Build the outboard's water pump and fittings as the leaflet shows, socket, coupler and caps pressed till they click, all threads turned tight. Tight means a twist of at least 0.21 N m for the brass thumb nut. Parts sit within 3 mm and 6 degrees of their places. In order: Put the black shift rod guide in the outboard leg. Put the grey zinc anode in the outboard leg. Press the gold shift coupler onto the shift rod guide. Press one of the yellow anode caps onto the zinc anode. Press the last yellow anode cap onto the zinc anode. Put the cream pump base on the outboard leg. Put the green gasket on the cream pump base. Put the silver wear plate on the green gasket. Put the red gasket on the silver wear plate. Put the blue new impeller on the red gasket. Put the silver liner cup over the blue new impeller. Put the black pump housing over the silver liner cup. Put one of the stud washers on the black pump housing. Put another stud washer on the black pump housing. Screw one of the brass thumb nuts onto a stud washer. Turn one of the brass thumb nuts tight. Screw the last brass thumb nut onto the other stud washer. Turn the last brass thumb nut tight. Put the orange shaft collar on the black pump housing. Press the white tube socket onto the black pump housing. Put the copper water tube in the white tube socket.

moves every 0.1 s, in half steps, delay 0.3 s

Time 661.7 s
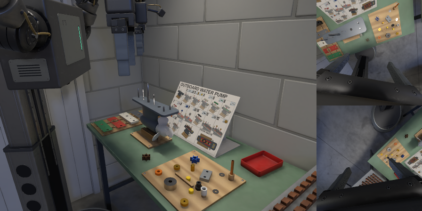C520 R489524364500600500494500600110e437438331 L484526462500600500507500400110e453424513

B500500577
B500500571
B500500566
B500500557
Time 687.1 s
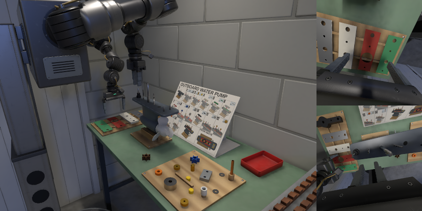C520 R471573519501600500563500422029e506480478 L428623560500600500418500442110e408519607

R539538387498488500500e552522418
R542542391500490500500e551530412
R546544394500490500500e550538404
R551546398500488500500e545538399
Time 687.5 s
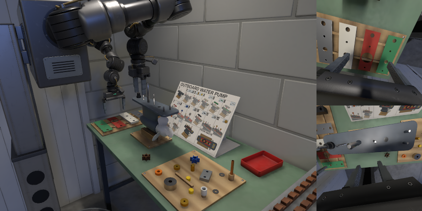C520 R478579495500600500569500428052e520484460 L428623561500600500418500442110e408519607

R556550401498488500500
R560552404500490500500
R563552408500490500500
R566552411500490498500
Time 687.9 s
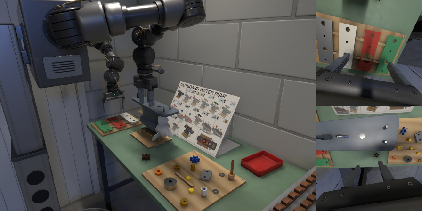C520 R486586478500600500574501432052e527489446 L428623560500600500418500442110e408519607

R568554413500488498500
R573556418500490498500e499536380 Le500502500
R576558422500490500500e492530384
R578558425500490500500
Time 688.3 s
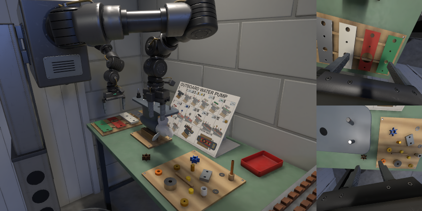C520 R498596461500600500578500438052e532498422 L428623560500600501418500442110e408519607

R581560429500488500500
R584560432500488498500
R586562436500488498500
R587564442500488498500
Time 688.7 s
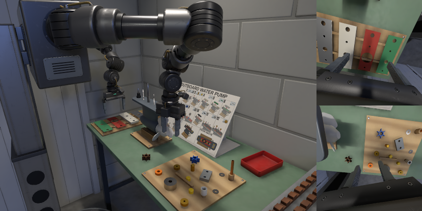C520 R512608446499600500582501443052e531504400 L428623561500600501418500442110e407520607

R588566446500490498500e486536468
R585566452500490498500e488538480
R578566460502490500500e493536497
R562562471502490500500e498534511
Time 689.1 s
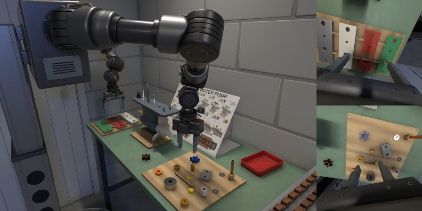C520 R528620435499600500586500450052e528510388 L428623560500600501418500442110e408520607

R544556482
R521544494500496498500
R508530501
R500516500
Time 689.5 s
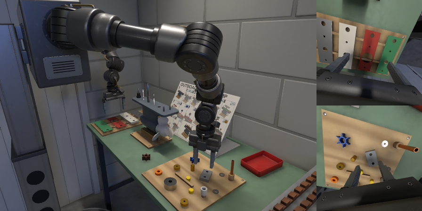C520 R542632427499600500589501455052e527517387 L428623560500600501418500442110e407520607

hold
hold
hold
hold
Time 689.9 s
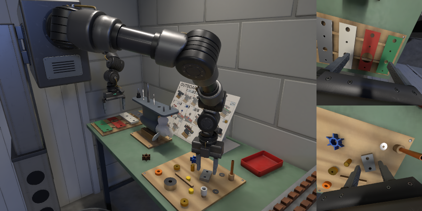C520 R544637427500600500590500456052e527521390 L428623560500600500418500442110e407520607

hold
hold
R500498502
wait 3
R498502500
R498504500500502500500
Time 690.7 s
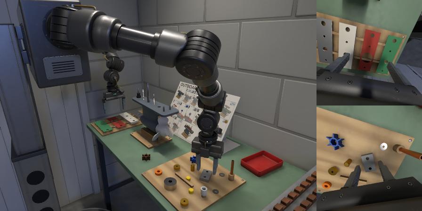C520 R544637427500600500590500456052e527521390 L428623560500600501418500442110e407520607

R498508502
R498512502500502500500
R498514500
R500512500
R500512500
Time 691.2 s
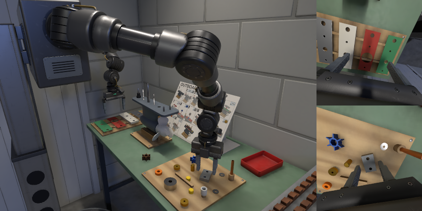C520 R544638427500600500589500455052e527522390 L428623560500600501418500442110e407520607

R500512500
R500514498
R500514500
R500512500
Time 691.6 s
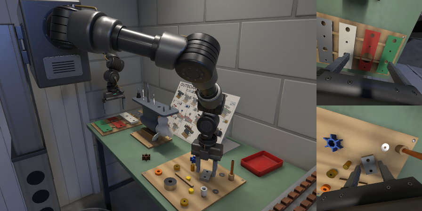C520 R544640428500600500589500455052e527524391 L428623560500600501418500442110e407520607

R498508500
hold
hold
R500500500500500500474
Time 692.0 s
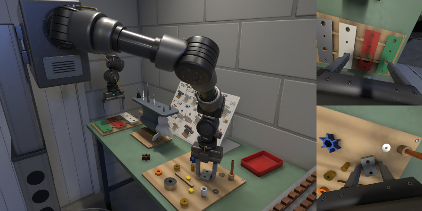C520 R544643427500600500589500455052e526525392 L428623560500600501418500442110e407520607

hold
R500498500
R500498500
hold
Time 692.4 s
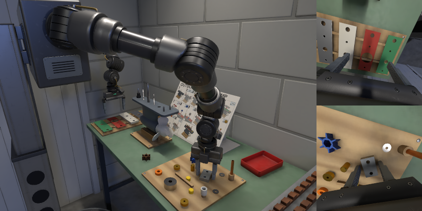C520 R544644427500600500589500455050e526526392 L428623560500600501418500442110e407520607

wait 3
R500488500
R498476500500502500500
R497452505500506500500
R492430512500510500500
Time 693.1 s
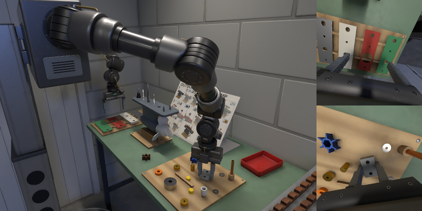C520 R544644427500600500589500455035e526526392 L428623560500600501418500442110e407520607

R486408525500514500500
R476396539500516500500
R467394553500516500500e509444503
R460398562500518500500e511448516
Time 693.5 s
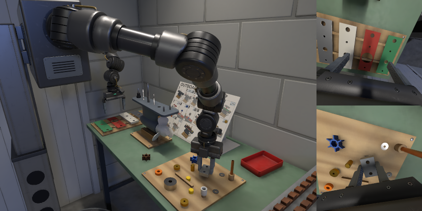C520 R543636428500600500588500452035e527521389 L429623560500600501418500442110e407520607

R455404569500518502500e513452530
R454410573498518502500e516458542
R451412580500518502500e518456558
R448416582500518500500
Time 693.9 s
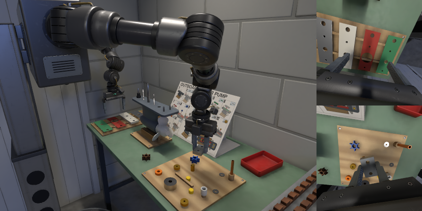C520 R538617437501600500582500443035e528511388 L429623560500600501418500442110e407519607

R446420585500518500500
R444424587500518502500
R441430592500518502500e507450596
R441436594500518502500e502440603
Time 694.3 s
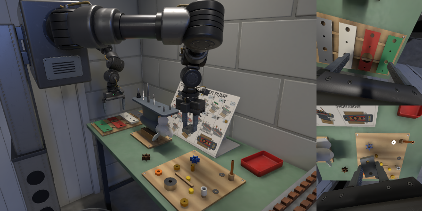C520 R529600451500600500575500434035e531503397 L428623560500600501418500442110e408520607

R441446592498518500500e497446608
R444460587500518500500e491464601
R452482572500514500500
R465502555500510500500
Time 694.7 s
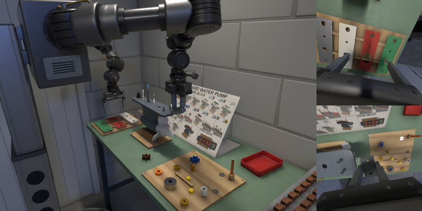C520 R518587467500600500566500425035e532493414 L429623560500600501418500442110e407520607

R479518530500506502500
R492522514
R498516500
hold
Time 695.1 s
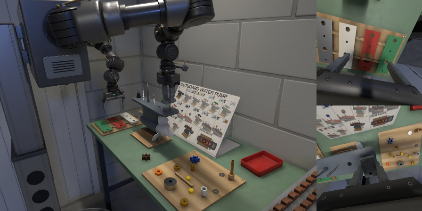C520 R509583481500600500559499419035e531489430 L428623561500600500418500442110e407520607

hold
hold
hold
R500500500500502500500
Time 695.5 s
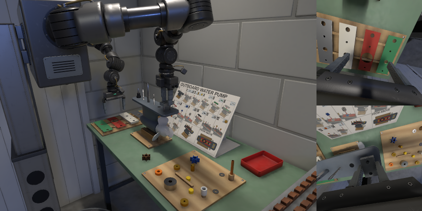C520 R508586483500600500558500418035e531492432 L429623560500600501418500442110e407520607

R500504500
R500506500
R498510500
R498510500
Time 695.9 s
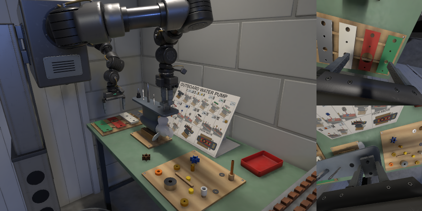C520 R508586483500600500558500418035e531492432 L428623561500600500418500442110e407520607

R498512500
R500510500
R500510500
R500510500
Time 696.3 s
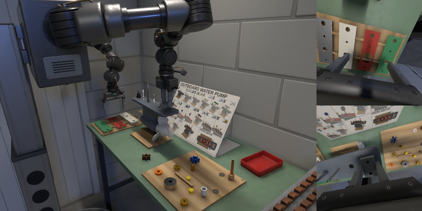C520 R508588483500600500557500418035e531494433 L428623560500600501418500442110e407520607

R500510500
R500510500500500498500
R500510500
R500510500
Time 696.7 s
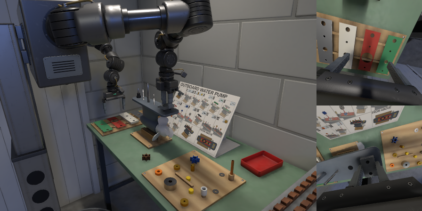C520 R508590483499600500557500418035e531495433 L428623560500600501418500442110e407520607

R500510500
R500508500
hold
hold
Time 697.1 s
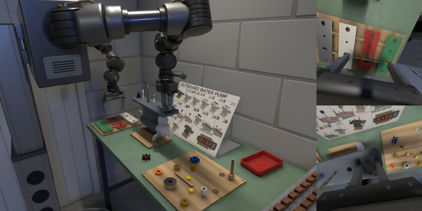C520 R508592483500600500557500418035e531497434 L428623560500600501418500442110e407520607

hold
hold
R500502500500500500512
R500500500
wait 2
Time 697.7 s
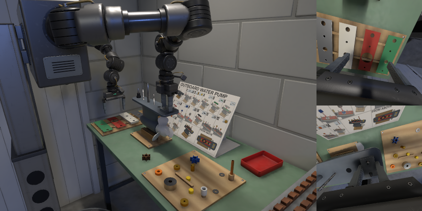C520 R508593483500600500557500418035e531498434 L428623560500600501418500442110e407520607

R500494500
R500484498
R501466496
R503446491
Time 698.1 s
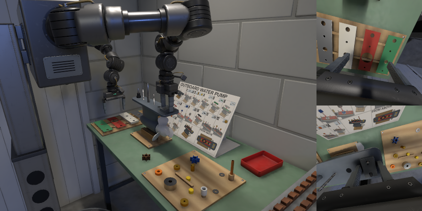C520 R508593483500600500557500418047e531498434 L428623560500600501418500442110e407520607

R511442480
R519456460
R532488438500500502484e506486428
R541524422
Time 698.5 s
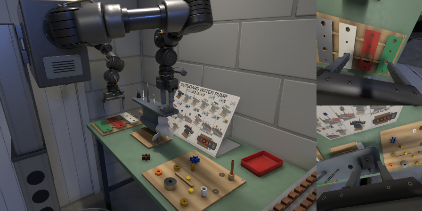C520 R509585482501600500557500418047e531492431 L428623561500600500418500442110e407520607

R547554410
R547572410
R544582413
R541588420500498498500
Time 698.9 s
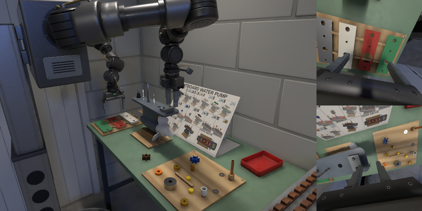C520 R514585471500600500557500418033e532491420 L428623561500600500418500442110e407520607

R541592422
R540596426e488552445
R536600431e488552453
R533604435e488552466
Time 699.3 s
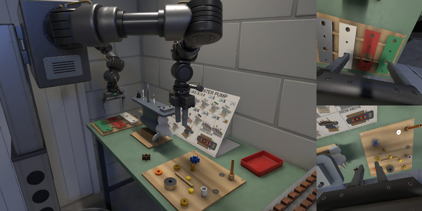C520 R523601455500600500558500418031e532501404 L428623560500600501418500442110e407520607

R527600446
R520590462
R511572480
R505552491
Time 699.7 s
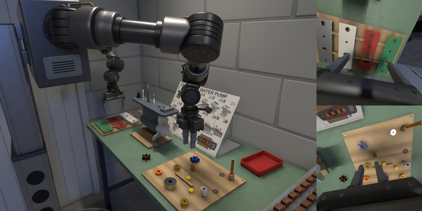C520 R530620442500600500558500418031e530511395 L428623560500600501418500442110e407520607

R502530500
hold
hold
hold
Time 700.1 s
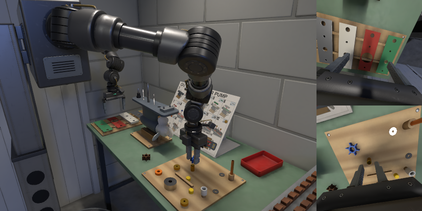C520 R532633438500600500558500418031e528519394 L428623560500600501418500442110e407520607

R500500498
R500504500
R500508500
R500512502
R500512500
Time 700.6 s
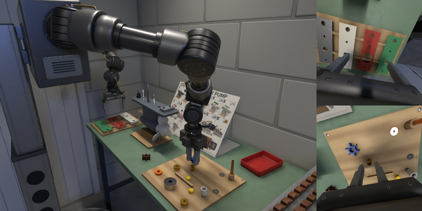C520 R532634438500600500558500418031e528521394 L428623560500600501418500442110e407520607

R500512500
R500512500
R500512500
R500512500
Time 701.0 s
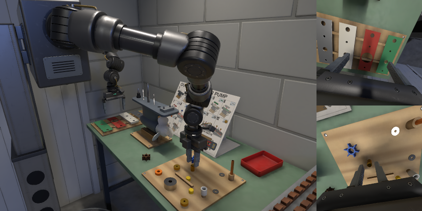C520 R532636438500600500558500418031e528522395 L428623560500600501418500442110e407520607

R500512500
R500512500
R500512500
R500510500
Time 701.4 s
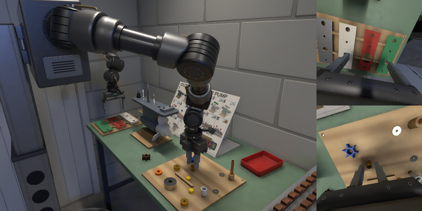C520 R532639438500600500558500418031e528524396 L428623560500600501418500442110e407520607

R500508500
hold
hold
R500498500500500500476
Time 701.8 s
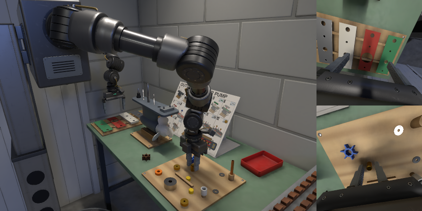C520 R532641438500600500558500418031e528525396 L428623560500600501418500442110e407520607

hold
hold
hold
hold
hold
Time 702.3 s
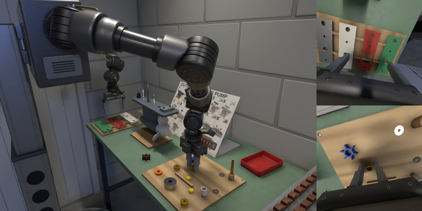C520 R532641438500600500558500418026e527525397 L428623560500600501418500442110e407520607

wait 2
R498488500
R498474500
R497450505
R494428509
R486404523e511438494
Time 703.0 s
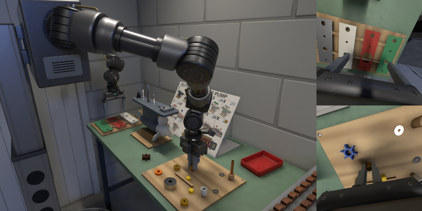C520 R532641438500600500558500418014e527525396 L428623560500600501418500442110e407520607

R478392534
R470388548
R463388557
R459396566
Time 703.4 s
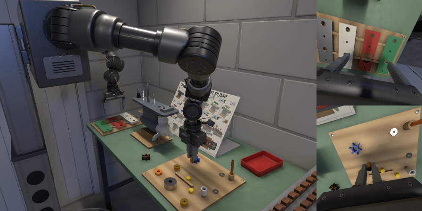C520 R531628440500600501558500418014e529517393 L428623560500600501418500442110e407520607

R454400571
R453404577
R451408580e507438584
R448412584
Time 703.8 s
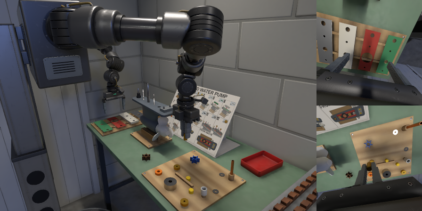C520 R525608450500600501558500418014e531506398 L428623560500600501418500442110e407520607

R444416585
R442422587e488432604
R443424589e480420605
R441428592e472428606
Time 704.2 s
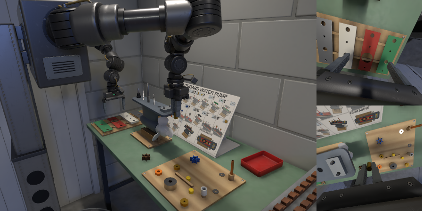C520 R516590464501600500558500418014e532495412 L429623560500600501418500442110e407520607

R439432594e467440601
R440438596
R440442598
R437446601
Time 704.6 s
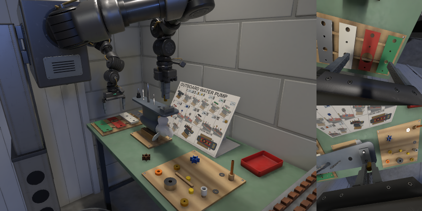C520 R505576481501600500558500418014e529481431 L429623560500600501418500442110e408520607

R435450603e439452600
R433458605e430448598
R433468605e426460596
R431484606e428486596
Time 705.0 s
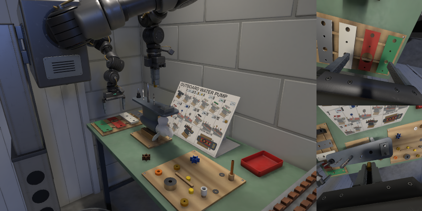C520 R493565499500600500558500418014e522473450 L428623560500600501418500442110e407520607

R433498605
R440526598
R448550586
R464572559
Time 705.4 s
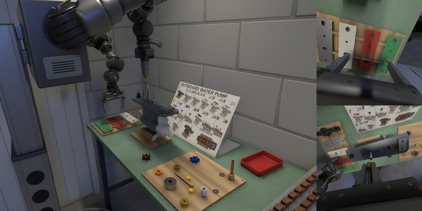C520 R481558519500600499558499418014e508466469 L428623561500600501418500442110e407520607

R478578534
R492564514
R498544502
R502522498
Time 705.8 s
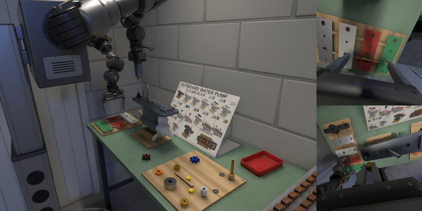C520 R470566535500600499558499418014e496473485 L428623561500600500418500442110e408520607

hold
hold
hold
hold
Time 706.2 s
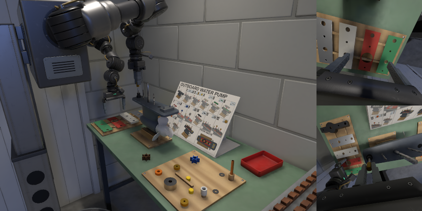C520 R469575537500600500558500418014e496480488 L429623560500600501418500442110e407520607

hold
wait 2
R500500498
R502502498
R502506500
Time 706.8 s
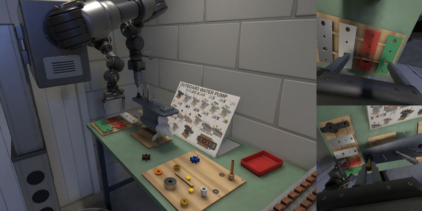C520 R469576537500600500558500418014e496480488 L428623560500600501418500442110e407520607

R502508500
R500510500
R500510500
R500510500
R500510500
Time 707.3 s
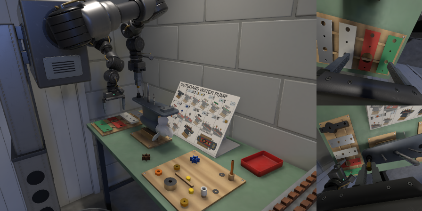C520 R470577537500600500558500418014e496481488 L428623560500600501418500442110e407520607

R500510498
R500510498
R500510500
R500510500
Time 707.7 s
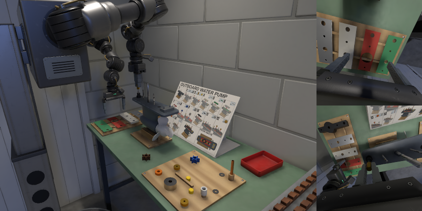C520 R469579537500600500558500418014e496482488 L428623561500600501418500442110e407520607

R500510500
R500514500
R500518500
R500522500
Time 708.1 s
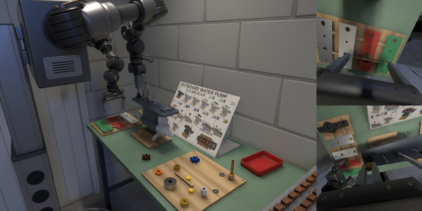C520 R469580537500600500558500418014e496483488 L428623560500600501418500442110e407520607

R500524498
hold
R502500500
hold
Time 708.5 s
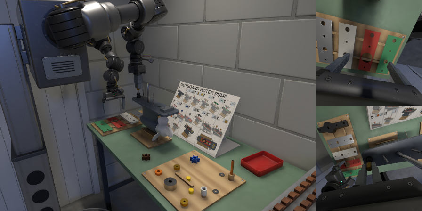C520 R469580537501600500558500418015e496484488 L428623560500600501418500442110e407520607

hold
hold
hold
hold
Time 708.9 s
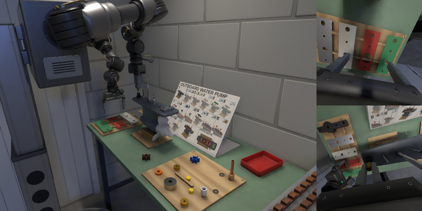C520 R469580537500600500558500418015e496484488 L428623561500600500418500442110e407520607

R500500498
R500498498
hold
hold
hold
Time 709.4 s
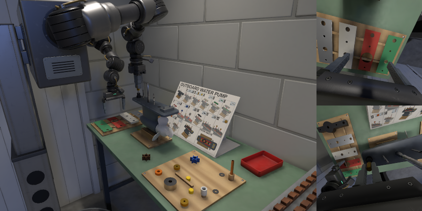C520 R469580537500600500558500418015e496484488 L428623561500600500418500442110e407520607

hold
hold
R500498498500500500512
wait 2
R500500500
R500496500
